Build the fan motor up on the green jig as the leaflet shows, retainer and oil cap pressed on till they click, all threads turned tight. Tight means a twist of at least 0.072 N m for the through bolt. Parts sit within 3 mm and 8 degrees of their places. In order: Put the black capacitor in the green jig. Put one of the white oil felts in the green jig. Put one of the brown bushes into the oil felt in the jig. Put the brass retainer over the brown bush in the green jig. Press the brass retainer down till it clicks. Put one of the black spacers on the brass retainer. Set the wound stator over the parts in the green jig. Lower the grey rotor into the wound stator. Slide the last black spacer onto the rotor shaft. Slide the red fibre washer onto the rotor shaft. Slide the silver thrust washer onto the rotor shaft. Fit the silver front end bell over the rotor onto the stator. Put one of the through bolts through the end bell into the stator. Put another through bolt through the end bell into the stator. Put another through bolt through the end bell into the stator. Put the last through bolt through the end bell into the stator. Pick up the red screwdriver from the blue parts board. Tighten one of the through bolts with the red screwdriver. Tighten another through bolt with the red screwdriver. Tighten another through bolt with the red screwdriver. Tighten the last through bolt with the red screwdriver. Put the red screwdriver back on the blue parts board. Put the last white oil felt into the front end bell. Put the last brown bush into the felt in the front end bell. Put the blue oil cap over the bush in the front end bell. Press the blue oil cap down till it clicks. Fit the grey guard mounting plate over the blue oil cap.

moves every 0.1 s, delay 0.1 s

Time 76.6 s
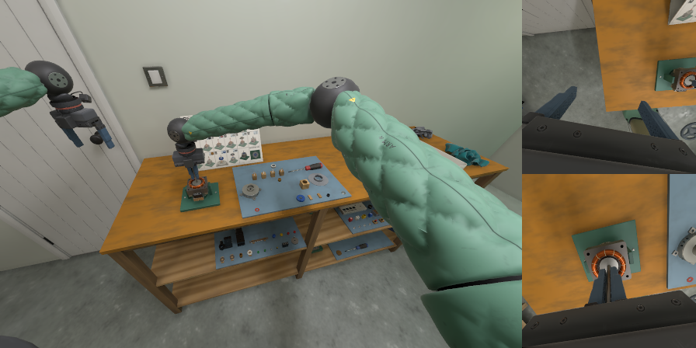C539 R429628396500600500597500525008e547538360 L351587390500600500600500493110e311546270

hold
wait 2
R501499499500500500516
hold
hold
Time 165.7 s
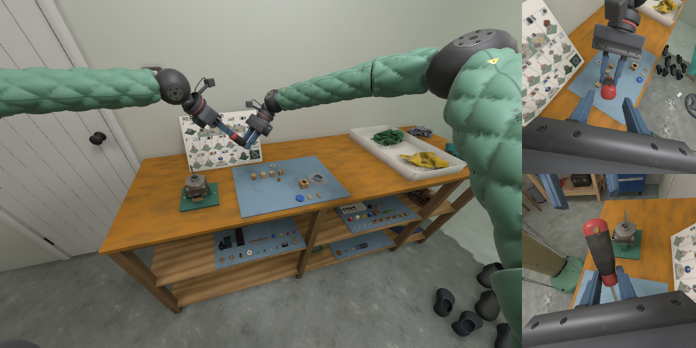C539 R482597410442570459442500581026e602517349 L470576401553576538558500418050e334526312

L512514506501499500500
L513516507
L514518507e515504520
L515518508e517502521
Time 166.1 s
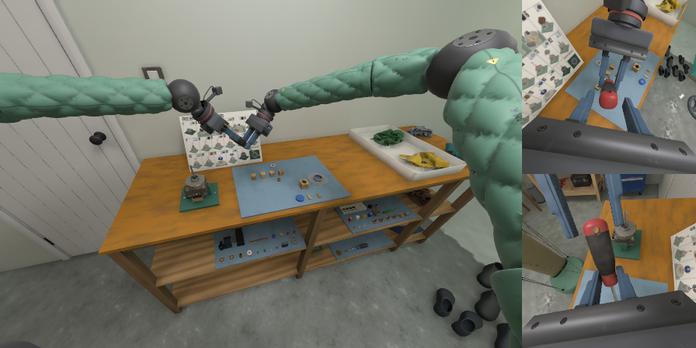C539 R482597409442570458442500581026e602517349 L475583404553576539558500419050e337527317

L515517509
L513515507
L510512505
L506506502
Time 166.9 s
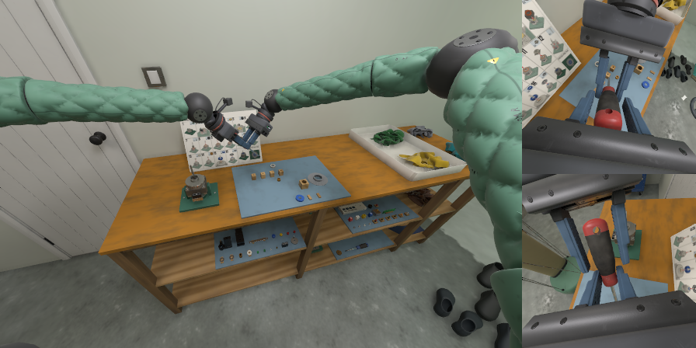C539 R482597409442570458442500581026e602517349 L481592408553575539559500419050e343528325

L502499499
hold
hold
hold
R500498499500500500524
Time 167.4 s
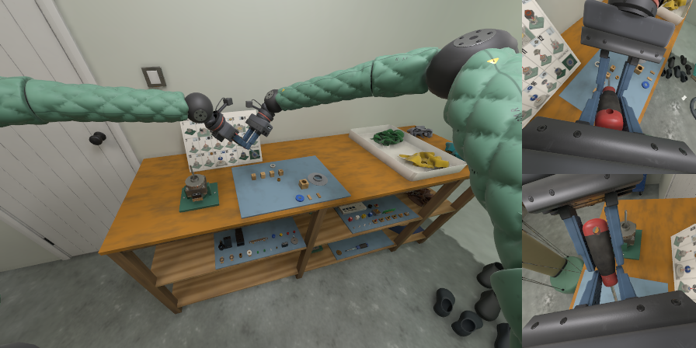C539 R482597409442570458442500581026e602517349 L481592408553575539559500419033e343528325

hold
hold
hold
hold
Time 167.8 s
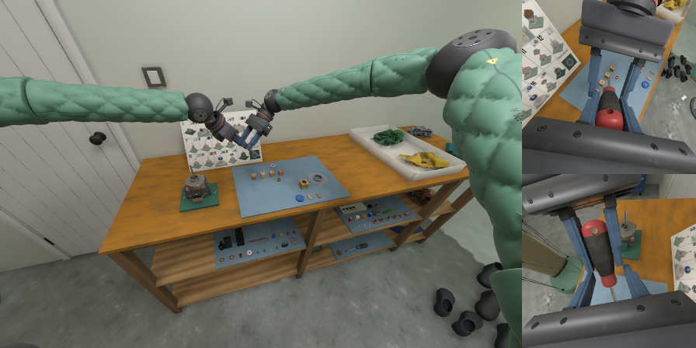C539 R482597409442570458442500581050e602517349 L481592408553576539559500419033e344528325

hold
R503496499
R507492502
R512486506
R517479510
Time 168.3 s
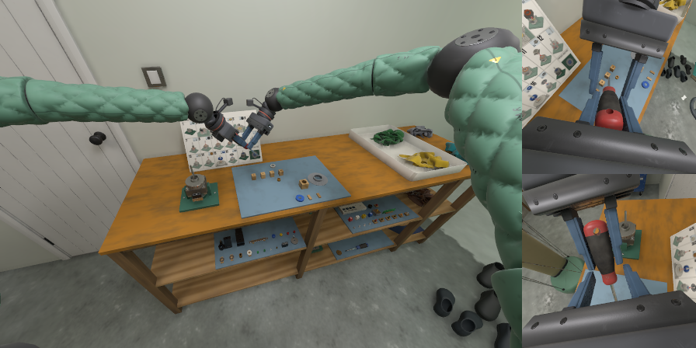C539 R483595410442570458442500581050e602517348 L481592408553576539559500419033e344528325

R521474513 L498495498500496501500
R522473514 L494489497498490502500
R519476511e497499501 L487487495496479504500e505495502
R514482507 L480490493493468506500e503509507
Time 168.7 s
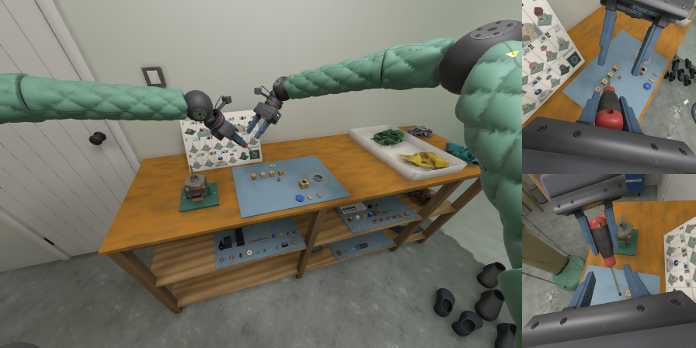C539 R491586416442570458442500581050e605514346 L479590408548577542566500425033e343527324

R509489504 L474494491491460507500e509508512
R505495502 L470497490489454506500e514495513
L470497489488450504500e518483513
L469498485486448502500e519484513
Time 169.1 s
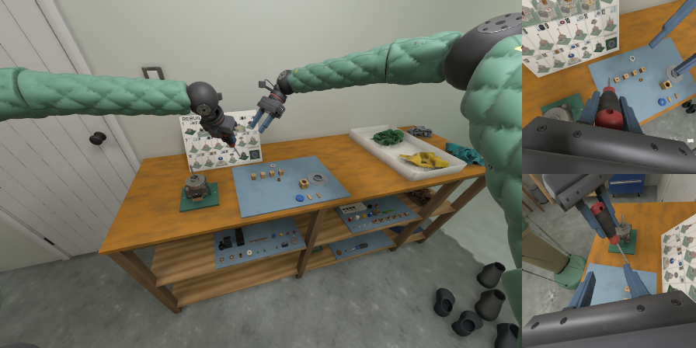C539 R494582418442570458442500581050e606512346 L467588405514586549597499474033e345526326

L470496483486448500500e515489511
L470497482486447497500e511494508
L472497483487448494500e505498504
L472497483488448492500e498503499
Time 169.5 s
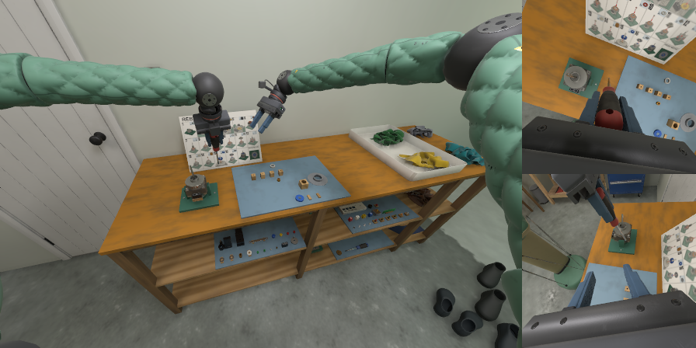C539 R494582418442570458442500581050e606512345 L455588399486594530589499546033e349521328

L474496482489448490500e491507494
L476497483492449488500e485511489
L477498484494449487500e481514485
L479506486496452487500e478517482
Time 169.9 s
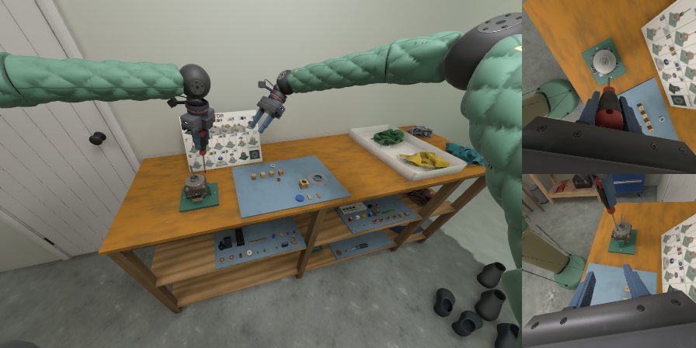C539 R494582418442570458442500581050e606512345 L444587392488599506535499594033e344522324

L483514489498459489500e479520483
L491520494500476494500e489516493
L498519497500491498500e498511502
L502511499
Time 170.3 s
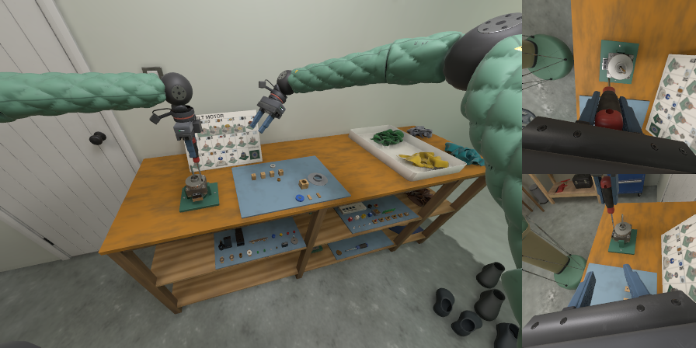C539 R494582418442570458442500581050e607512346 L438594389500600500488500599033e336529316

hold
hold
hold
hold
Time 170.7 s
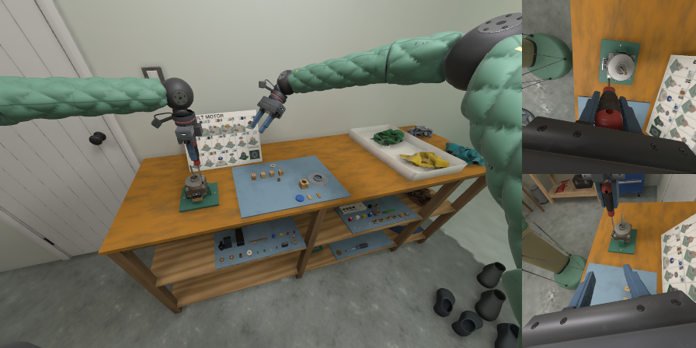C539 R494582418442570458442500581050e606512345 L438596389500600500488500599033e335529316

hold
R501499499 L501498500
R501500500
hold
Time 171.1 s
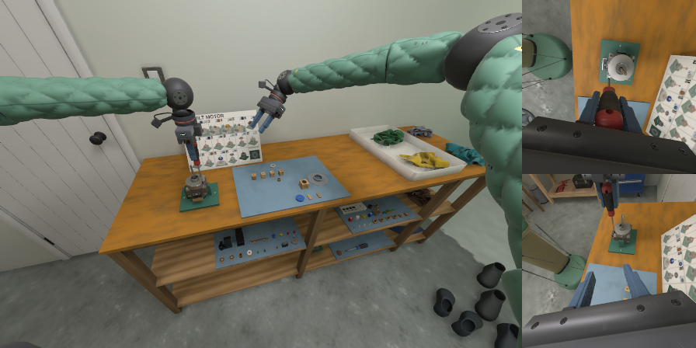C539 R494582418442570458442500581050e606512346 L438596389500600500488500599033e335529316

hold
hold
L501500498
R501498498 L500501498
L500503498
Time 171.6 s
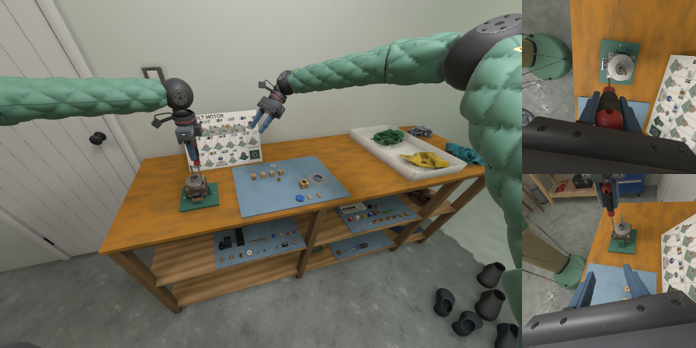C539 R494582418442570458442500581050e606512346 L438596389500600500488500599033e335530316

L501504499
L501505499
L501504499500504500500
L501501499500523500500
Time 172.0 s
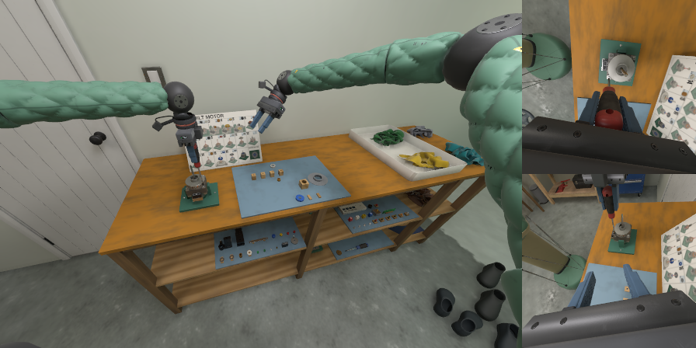C539 R494582418442570458442500581050e606512346 L438599389500600500488500599033e335531316

L502500499500544500500e504505507
L501500499500555500500
L501500499500558500500e503506506
L501500499500559500500
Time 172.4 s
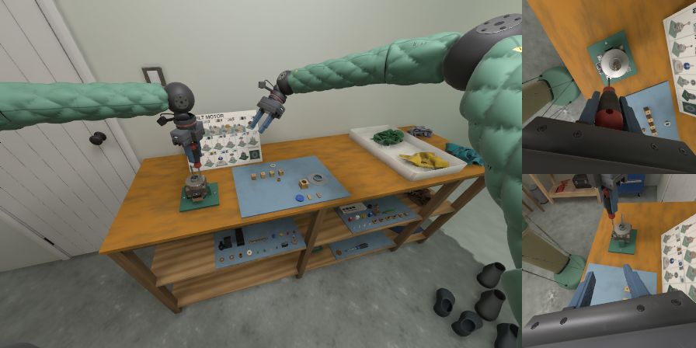C539 R494582418442570458442500581050e606512346 L438599390500600500548500588033e335532317

L501500499500558500500e503506506
L501500499500560500500
L501500499500559500500e503506506
L501500499500559500500
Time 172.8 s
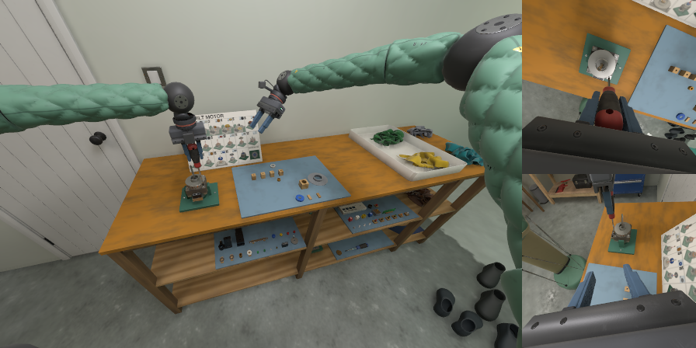C539 R494582418442570458442500581050e606512346 L438599390500600500597500524033e335534317

L502500499501559500500e503507506
L502500499501559500500
L502500499500558500500e505504507
L502500499500560500500
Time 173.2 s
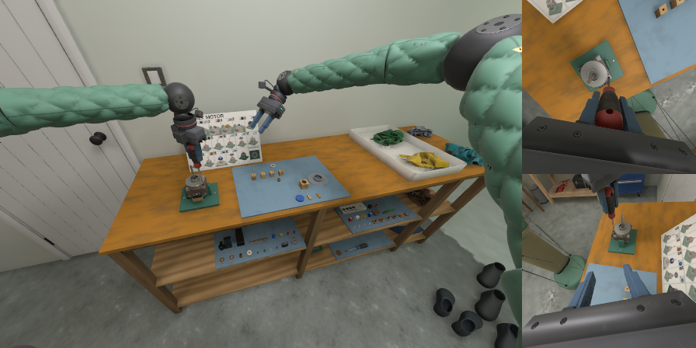C539 R494582418442570458442500581050e606512346 L438599390500600500583500444033e334536317

L502500499501558500500e504505506
L502500499501559500500
L501500499501559500500e504506506
L501500499501559500500
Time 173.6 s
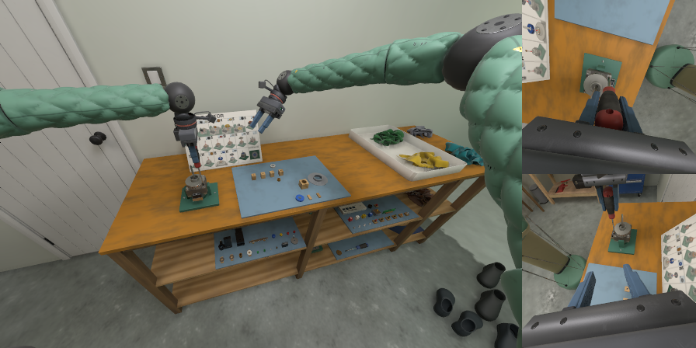C539 R494582418442570458442500581050e606512346 L438599390500600500515500401033e334537318

L501500499500559500500e502507505
L502500499501558500500
L502500499501559500500e503505505
L502500499501559500500
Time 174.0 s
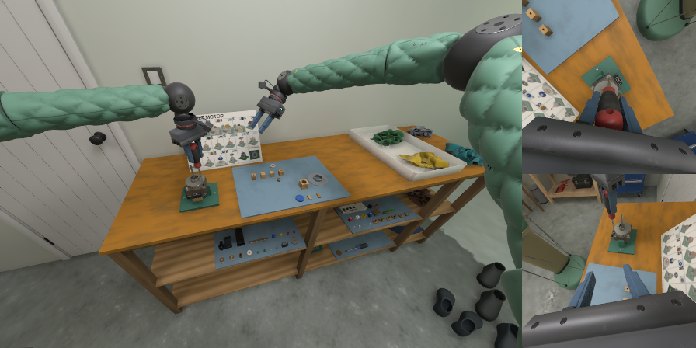C539 R494582418442570458442500581050e606512346 L438599390500600500437500422033e334539318

L501500499500559500500e503505505
L501500499500558500500
L501500498500560500500e503505505
L501500498501559500500
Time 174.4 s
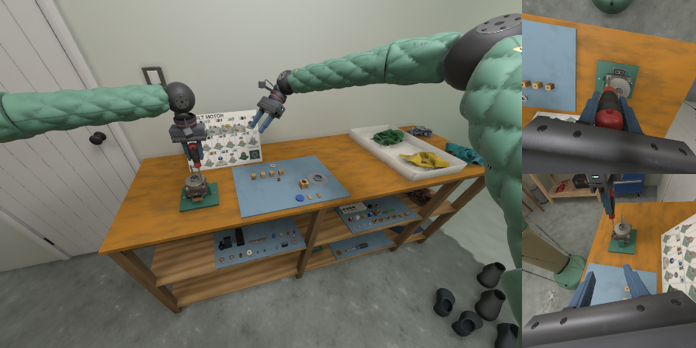C539 R494582418442570458442500581050e606512346 L438599390499600500400499494033e334540318

L501500498501555500500e502505504
L501500499500536500500
L501500499500515500500
hold
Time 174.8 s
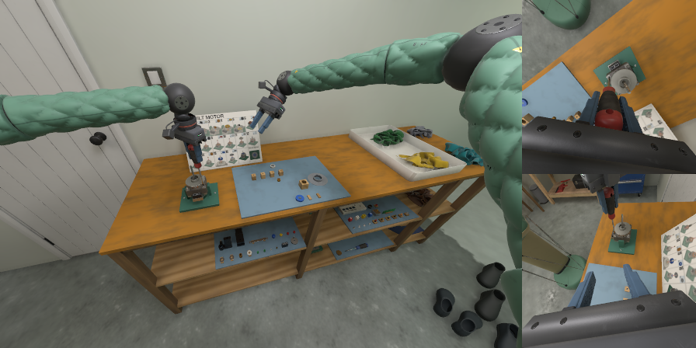C539 R494582418442570458442500581050e606512346 L438599389500600500416500554033e334542318

hold
L502497499
L502493499500497500500
L502493499500478500500
L501495498501457500500e504497504
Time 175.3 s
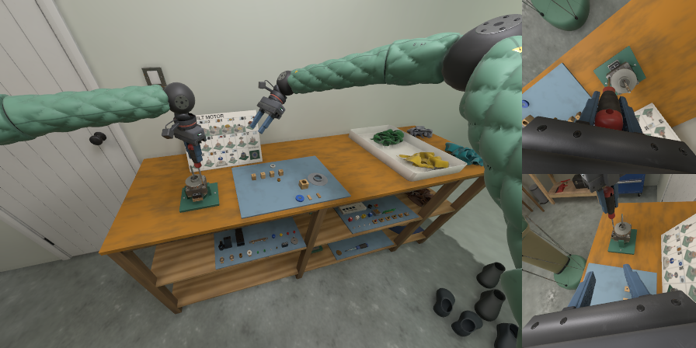C539 R494582418442570458442500581050e606512346 L438599389500600500415500553033e334542318

L501497498501446500500e504496504
L501497499500443500500
L501498499500444500500e504498505
L501499499500444500500
